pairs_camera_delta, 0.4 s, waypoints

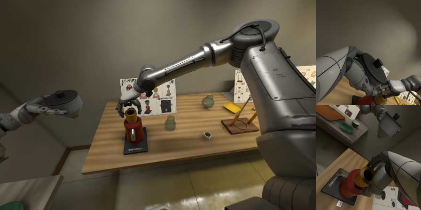R -143 45 560, 1 77 64, -99 8 -8, 71, tips 11 7 134, 25 94 136, 7 95 135, -11 43 71. L -383 -11 442, 92 -11 37, 36 59 -72, 98, tips 9 7 133, 26 -109 135, 7 -107 135, -11 -106 132. Base. Head -13 39. Camera 610, 0 -77 -63

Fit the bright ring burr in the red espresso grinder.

R: position x=+0 y=+1 z=-2 rotation rx=-0.1 ry=+21.7 rz=+18.3 grip=-1 thumb thumb_x=+0 thumb_y=+0 thumb_z=+0 index index_x=+0 index_y=+1 index_z=+0 middle middle_x=+0 middle_y=+0 middle_z=+0 ring ring_x=+0 ring_y=+0 ring_z=+0 | L: position x=+0 y=+0 z=+0 rotation rx=+0.0 ry=-0.1 rz=+0.0 grip=-15 thumb thumb_x=-3 thumb_y=-43 thumb_z=+1 index index_x=-2 index_y=+21 index_z=+3 middle middle_x=-1 middle_y=+18 middle_z=-1 ring ring_x=+1 ring_y=+5 ring_z=+1 | base forward=+0 left=+0 turn_left=+0.0
